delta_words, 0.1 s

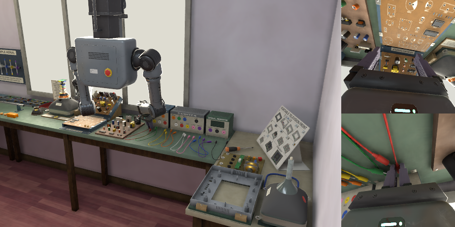R -151 870 2213, 24 92 30, -78 0 63, 13. L -635 703 2249, 16 92 36, -92 0 40, 94. Base. Camera 887, 0 33 95, 100 0 0

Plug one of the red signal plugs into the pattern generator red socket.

R up 17 near 1 ccw 1 close 13 B500500500
